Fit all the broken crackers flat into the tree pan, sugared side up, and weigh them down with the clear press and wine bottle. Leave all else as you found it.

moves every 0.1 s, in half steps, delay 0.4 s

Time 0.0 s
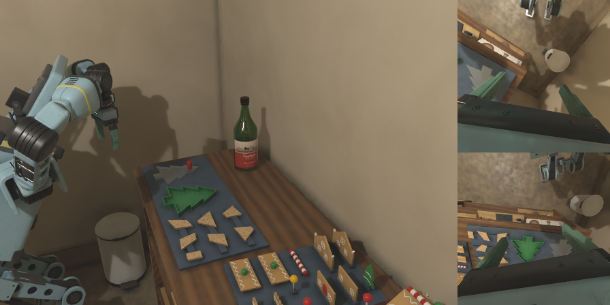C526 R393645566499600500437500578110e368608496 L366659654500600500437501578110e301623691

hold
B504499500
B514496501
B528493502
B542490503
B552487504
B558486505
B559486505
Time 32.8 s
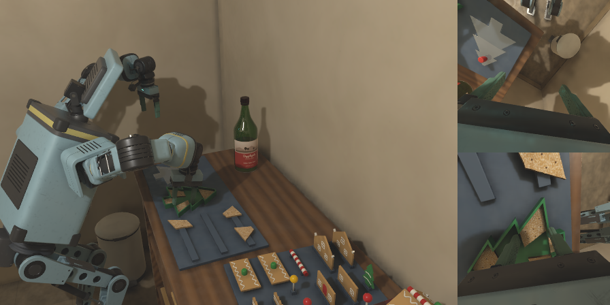C526 R450711571480598494408479466059e429629511 L409659677500600500435501576110e343623712

R500482500
R503464500
R508452497500498500511
R535458487501496496500
R569474473503492492500
R601490459504488487500e509526489
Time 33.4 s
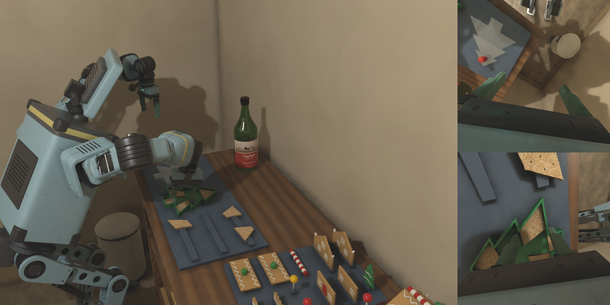C526 R450708571480598494408479466059e429628511 L409659677500600500435500576110e343623712

R623504451506486483500
R632518451506486483500
R627528452506486483500
R605530461506488486500
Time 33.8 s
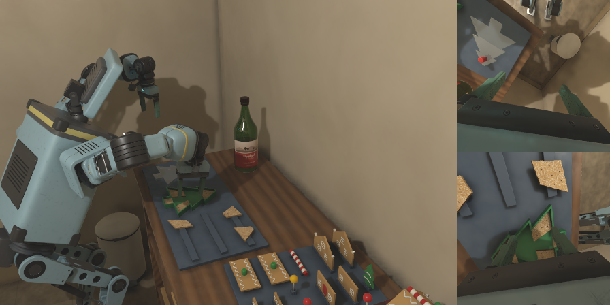C526 R461700568484599495409483462070e426627510 L409659677500600500435501576110e343623712

R575524471503490489500
R540514486501494493500
R514506497
R503502500
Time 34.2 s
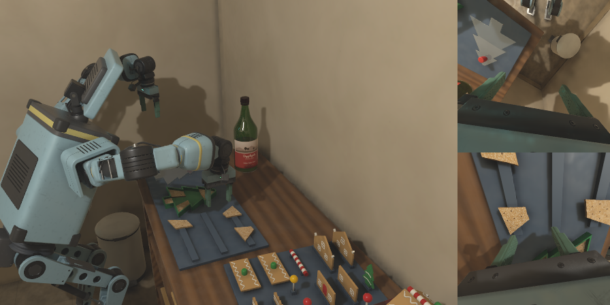C526 R488704558496600499412496452070e432635509 L409659677500600500435501576110e343623712

hold
hold
R501502499
R504508499
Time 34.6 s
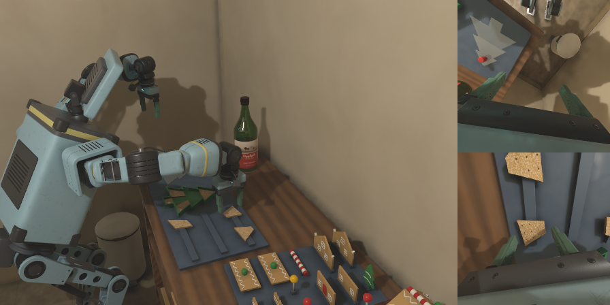C526 R495707555500600500414500449070e434639509 L409659677500600500435501576110e343623712

R504518499
R503522500
R500520500
R500512500
R500506500
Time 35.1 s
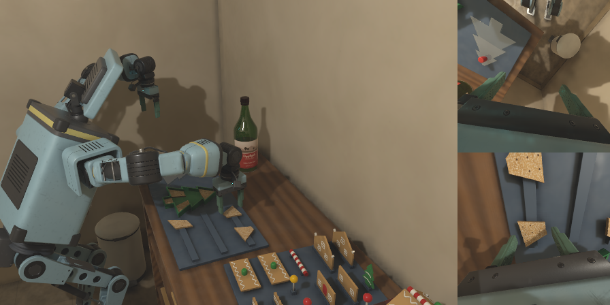C526 R496708555500600500414500449070e435639509 L409659677500600500435501576110e343623712

hold
hold
R500498500500500500482
hold
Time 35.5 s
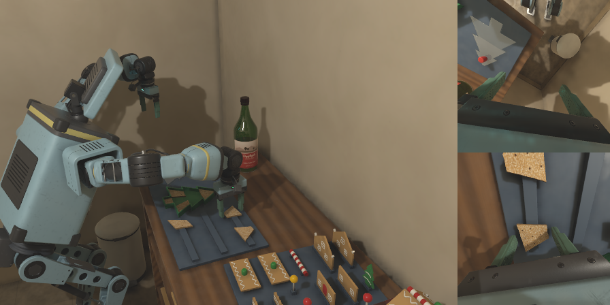C526 R496711555500600500414500449070e436641509 L409659677500600500435500576110e343623712

hold
hold
hold
hold
R500494500500500500497
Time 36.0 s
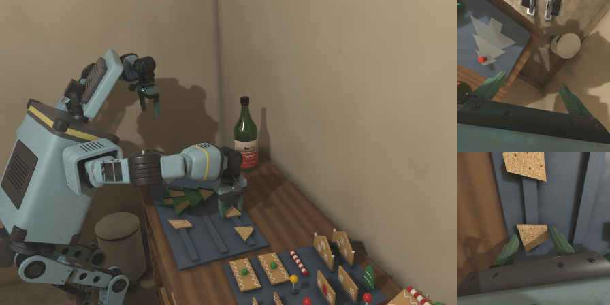C526 R496711555500600500414500449055e436641509 L409659677500600500435500576110e343623712

R499486501500498500500
R493470504500490500500
R486460508501474499500
R469464517501444499496
R452478525501414499508e483512477
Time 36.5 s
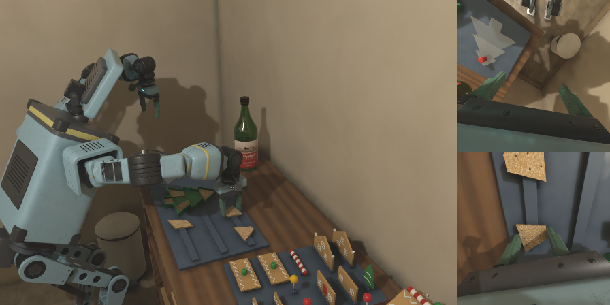C526 R496710555500600500414500449053e435641509 L409659677500600500435500576110e343623712

R442490532501396499500
R436498535503390500500
R436500535503388500500
R435500537503386503500
